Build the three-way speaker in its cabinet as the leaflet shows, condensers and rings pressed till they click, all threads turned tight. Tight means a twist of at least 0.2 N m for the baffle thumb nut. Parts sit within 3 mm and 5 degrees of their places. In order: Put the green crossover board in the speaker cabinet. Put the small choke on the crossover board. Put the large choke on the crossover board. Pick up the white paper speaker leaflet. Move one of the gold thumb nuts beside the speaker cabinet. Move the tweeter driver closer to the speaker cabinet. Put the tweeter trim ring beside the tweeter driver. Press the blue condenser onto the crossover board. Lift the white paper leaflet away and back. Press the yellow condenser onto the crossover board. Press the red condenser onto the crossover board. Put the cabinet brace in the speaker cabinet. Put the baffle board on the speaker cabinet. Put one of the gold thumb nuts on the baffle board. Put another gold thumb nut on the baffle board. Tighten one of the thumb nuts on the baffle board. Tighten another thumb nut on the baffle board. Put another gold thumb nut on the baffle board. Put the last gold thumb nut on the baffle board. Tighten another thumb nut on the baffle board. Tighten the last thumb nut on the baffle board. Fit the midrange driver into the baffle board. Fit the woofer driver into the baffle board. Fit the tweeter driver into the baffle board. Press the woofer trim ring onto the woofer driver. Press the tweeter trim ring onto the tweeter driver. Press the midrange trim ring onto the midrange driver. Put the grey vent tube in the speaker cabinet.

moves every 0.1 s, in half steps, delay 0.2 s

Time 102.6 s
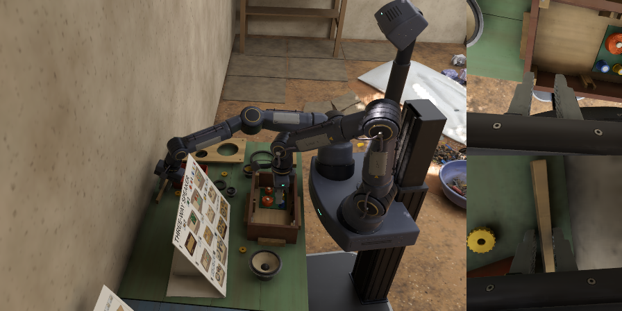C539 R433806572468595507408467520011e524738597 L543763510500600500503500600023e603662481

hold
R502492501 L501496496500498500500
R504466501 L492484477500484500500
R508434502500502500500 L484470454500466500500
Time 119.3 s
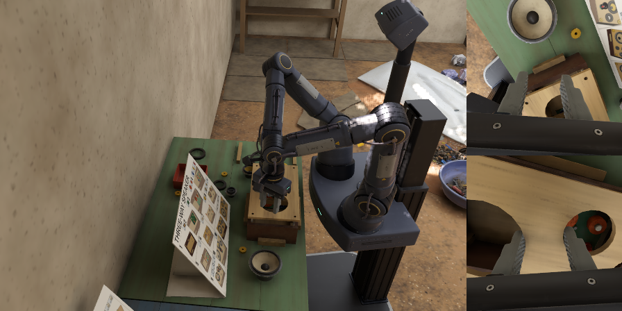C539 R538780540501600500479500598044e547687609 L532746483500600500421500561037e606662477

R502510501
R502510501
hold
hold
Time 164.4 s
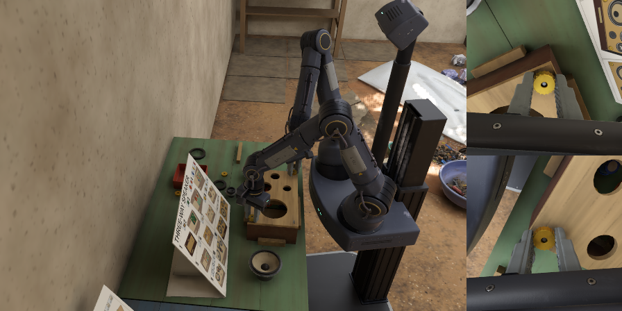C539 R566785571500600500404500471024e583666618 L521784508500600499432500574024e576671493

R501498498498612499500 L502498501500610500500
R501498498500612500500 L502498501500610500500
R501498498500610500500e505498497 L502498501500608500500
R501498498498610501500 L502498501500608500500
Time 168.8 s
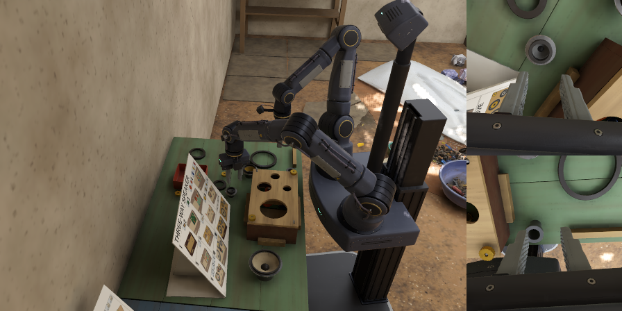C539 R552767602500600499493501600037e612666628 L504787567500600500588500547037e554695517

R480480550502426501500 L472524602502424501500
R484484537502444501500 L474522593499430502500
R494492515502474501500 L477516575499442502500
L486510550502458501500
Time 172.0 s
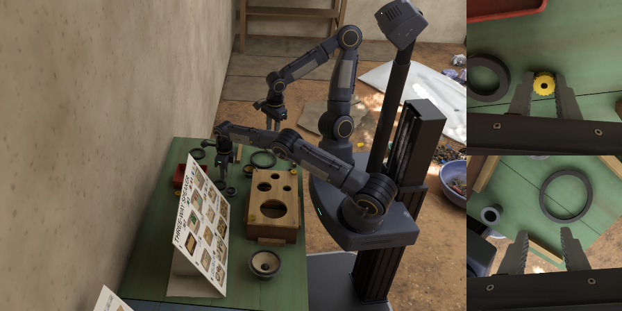C539 R547763612500600500443500582037e614666628 L496808596500600500533500595023e552729544

R502498499 L506424493500496500500
L512408485498486499500
L524408467500470500500
L540426445500456500500
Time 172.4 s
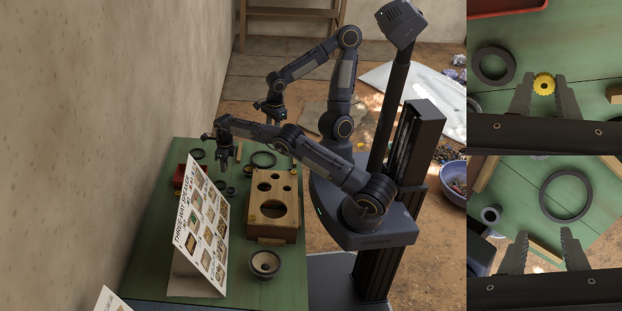C539 R547763612500600500443500582037e614666628 L497794594499600500528500596023e554719542

L551448427500448500500
L558468418501446498500
L562480411501444498500
L560486411498444499500
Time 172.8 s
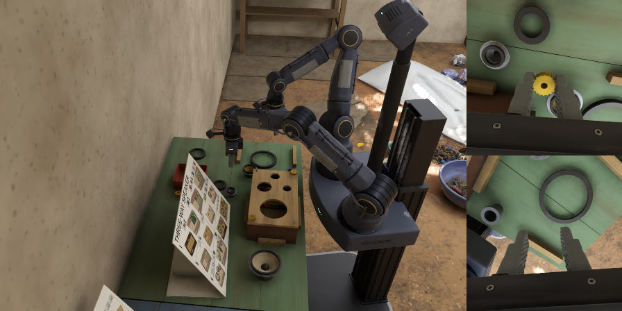C539 R547763612500600500443500582037e613666628 L507782580499600501491499600023e561694531

L562486411498444499500
L561486413499446498500
L559486413501446498500
L562486411500444500500
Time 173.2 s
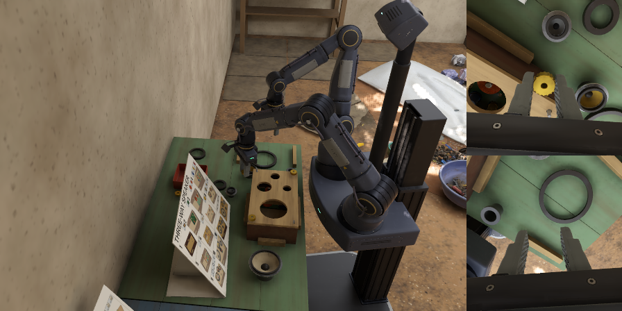C539 R547763612500600500443500582037e613666628 L519779561499600500451500587023e571679520

L561486413498444499500
L559486413498446499500
L559488413501446498500
L561488413501444498500
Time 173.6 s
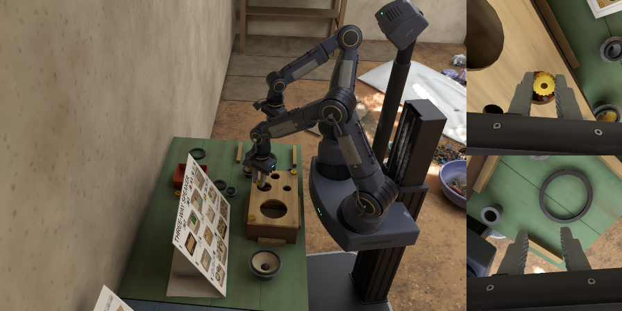C539 R547763612500600500443500582037e613666628 L532777542499600500420500560023e584668510

L562486411498444499500
L562486411498446499500
L559486413500446500500
L559486415500446500500
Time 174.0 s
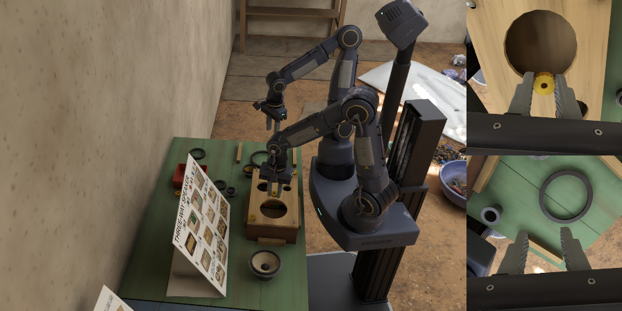C539 R547763612500600500443500582037e613666628 L545774523500600500402500521023e597662499

L555488422498450499500
L546490432498458499500
L532492453498472499500
L514496479498488499500
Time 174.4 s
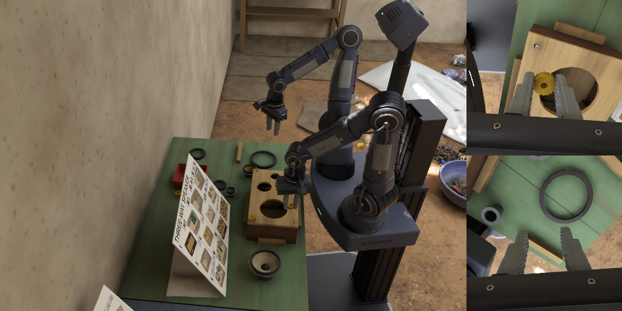C539 R547763612500600500443500582037e613666628 L557772507500600501401500484023e610660485

hold
L500498500
hold
L500506500492500498500
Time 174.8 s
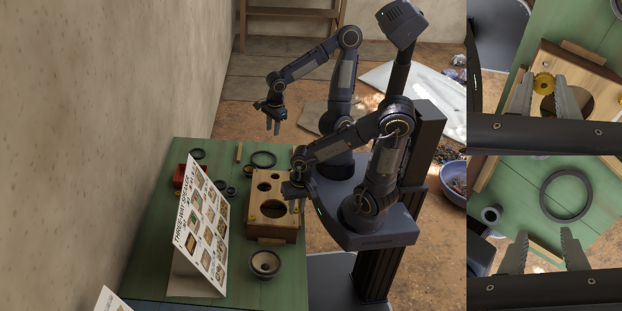C539 R547763612500600500443500582037e613666628 L558772504500600500402500479023e612661483

L496522499479500494500
L496536501471502494500
L497538503472502494500
L501532502482500497500
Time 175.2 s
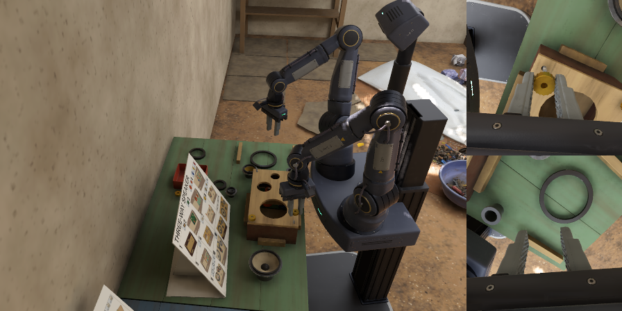C539 R547763612500600500443500582037e613666628 L557776504503599486402501479023e605660495

L502522501
L503512497498500499500
L504504493
L504502493506500502500
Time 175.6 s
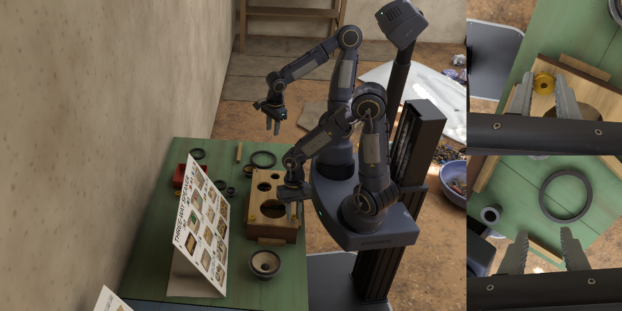C539 R547763612500600500443500582037e613666628 L557782505505597478402500479023e600662504

L504502495517500505500
L501502498525500507500
L500500500531500507500
L502500501526500505500
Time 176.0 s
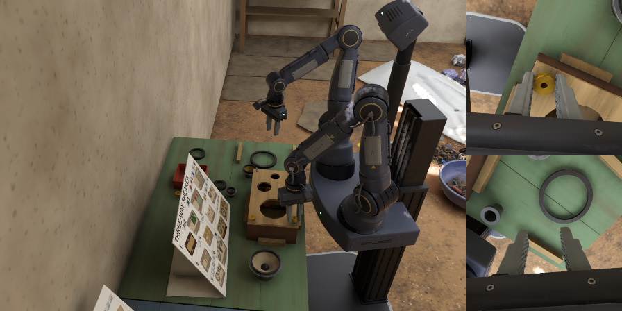C539 R547763612500600500443500582037e613666628 L558782504502599488402500479023e601661497

hold
hold
hold
L500498500
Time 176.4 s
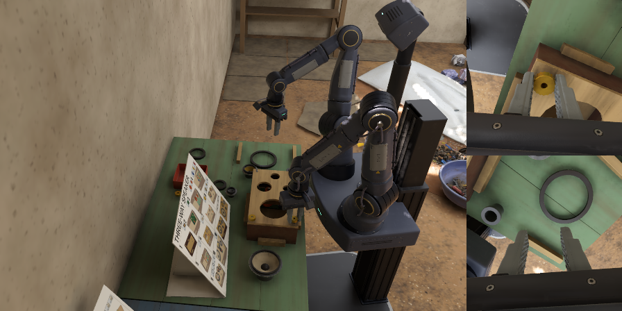C539 R547763612500600500443500582037e613666628 L558782504500600500402500479023e602661490

L500502500
L500510500
L500512500
hold
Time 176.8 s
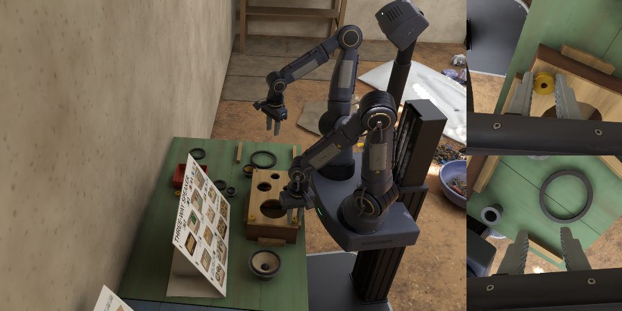C539 R547763612500600500443500582037e613666628 L558783504501600499402501479023e601661491

hold
R471508486499496502500
R441518471499490502500
R420526459499484502500
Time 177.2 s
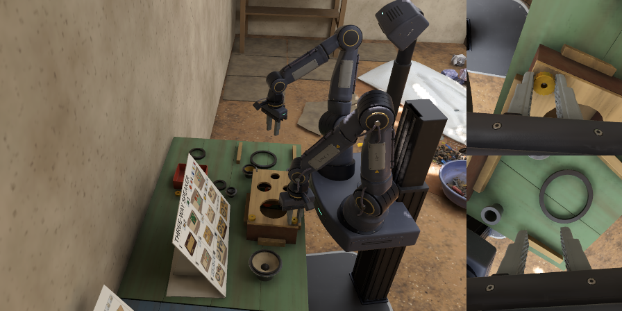C539 R545764611500600500442500581037e610665627 L558784504500600499402500479023e601661491

R409528454498478501500
R405528453497476503500
R405528453497478503500
R405530453497478503500
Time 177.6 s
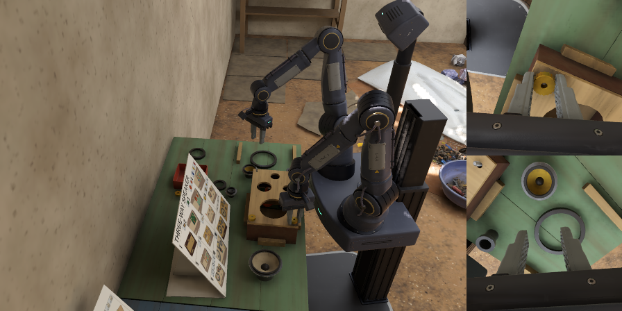C539 R526770602499600499431500572037e588664617 L558784504501600499402500479023e601661491

R403530453497476503500
R407528454497476503500
R407528454497476503500
R403528453497476503500
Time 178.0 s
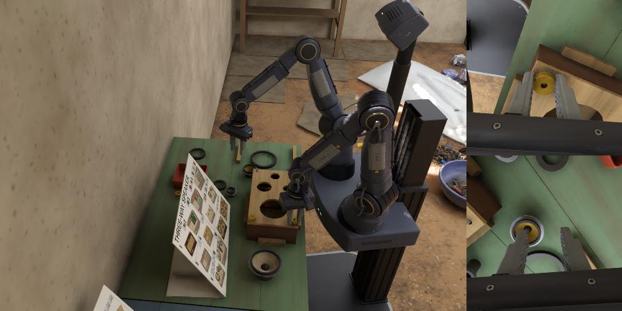C539 R505777592498600496419501559037e567671608 L558784504501600499402500479023e601661491

R405528453497478503500
R405528453497478503500
R405528453496476505500
R407528454497476503500
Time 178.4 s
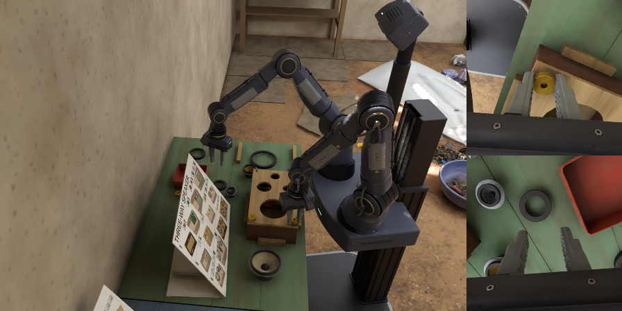C539 R484783582498600494410501544037e549683602 L558784504501600499402500479023e601661491

R407528454495478503500
R405528453495478503500
R410526459497478503500
R423522462498480501500
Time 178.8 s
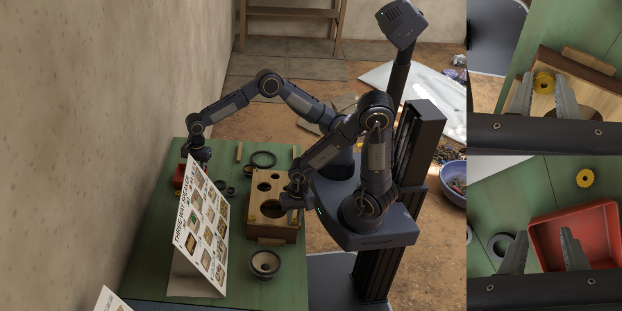C539 R463790571498600491404501528037e535702595 L558784504501600499402500479023e601661491

R441516471498486501500
R464510482499492504500
R484506491499496502500
hold
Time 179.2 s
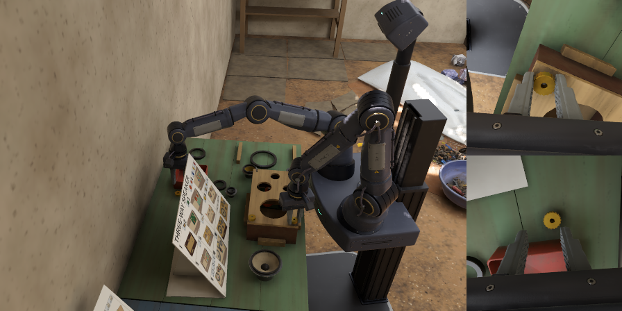C539 R450794565499599490401500516037e526724588 L558784504501600499402501479023e601661491

hold
R501502502
R499522502
R499544502
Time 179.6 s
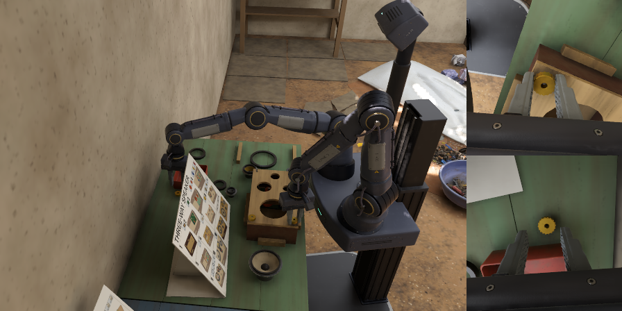C539 R449795565499599489401500516037e526726587 L558784504501600499402501479023e601661491

R500552500501500502500
R502546501
R502536501
R499520502
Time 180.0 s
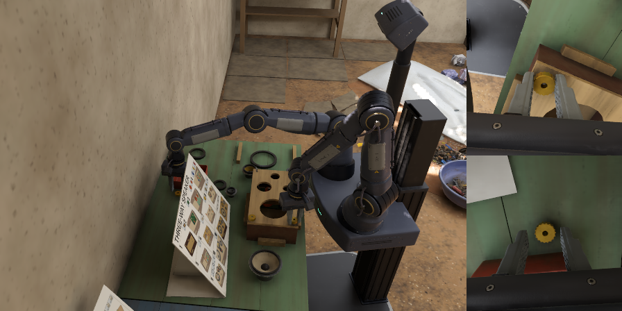C539 R449805565498599490401500516037e525730587 L558784504501600499402501479023e601661491

R502510501
hold
hold
hold
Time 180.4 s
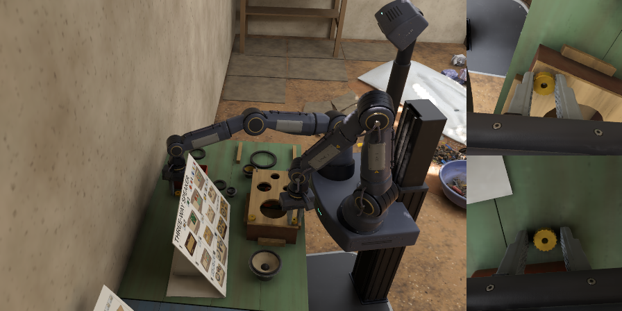C539 R449808565498599490401499516037e525732587 L558784504501600499402500479023e601661491

R502498501500500500463
hold
hold
hold
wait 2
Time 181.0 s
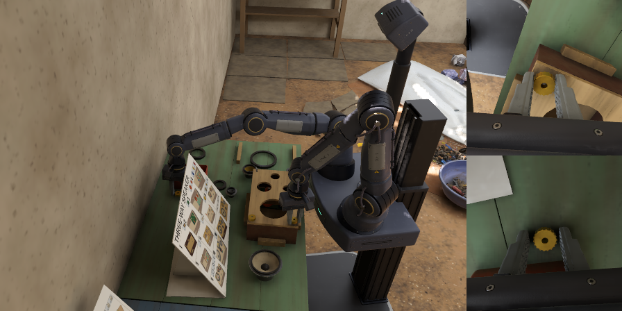C539 R449808565498599490401499516025e525732587 L558784504501600499402500479023e601661491

R502492501
R506466502
R512436503500502500500
R530416510500506500500
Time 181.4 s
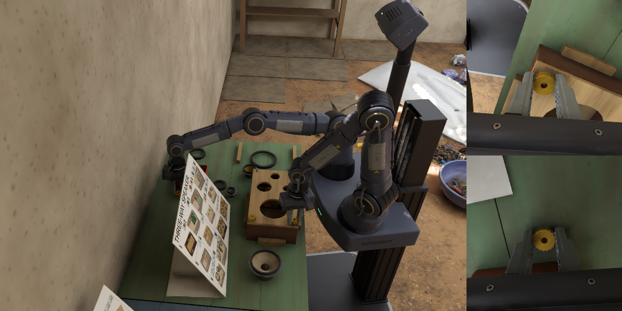C539 R449807565498599490401499516024e525730587 L558784504501600499402500479023e601661491

R552410521500508500500
R567412527500508500500
R577418528499508498500e558384531
R584428525499510498500e565396528
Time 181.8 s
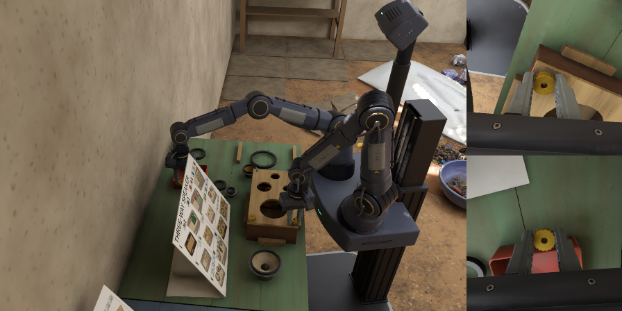C539 R456789568497599490402499520024e533705594 L558784504501600499402501479023e601661491

R591440523501510498500
R599454517501508498500
R605466512501508498500
R606482506501510498500
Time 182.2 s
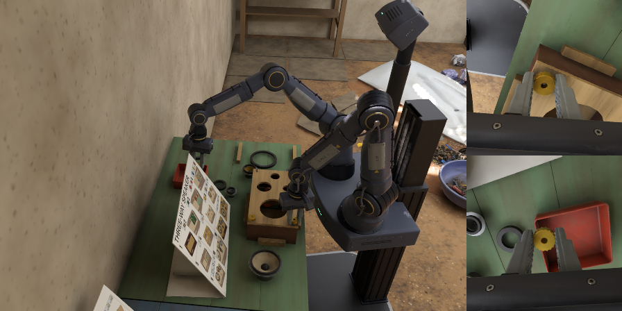C539 R475775573496599490404499527024e549683600 L558784504501600499402501479023e601661491

R612492502500510500500
R612496500500510500500
R612498500501508498500
R612500500501508498500
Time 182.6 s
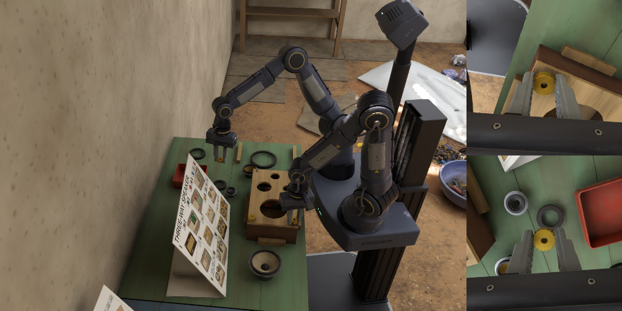C539 R498772574495599490406499534024e566671606 L558784504501600499402501479023e601661491

R610500501501510498500
R593498501501508498500
R575498500501506498500
R542498499
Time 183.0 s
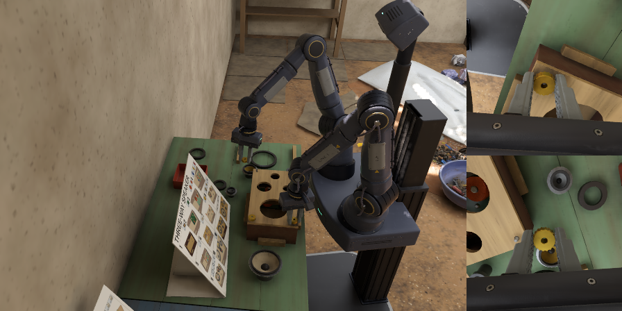C539 R522772575495599491409499541024e581665611 L558784504501600499402501479023e601661491

hold
R502500499500500500500
hold
hold
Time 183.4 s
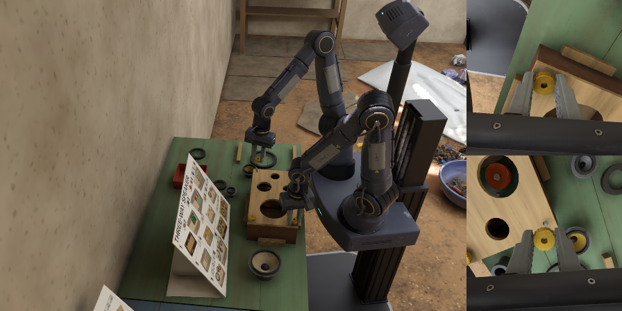C539 R529771575495599491410500543024e584664612 L558784504501600499402501479023e601661491

R500498500
hold
R500498500
R500498500
R500498500
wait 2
R500516500514500494500
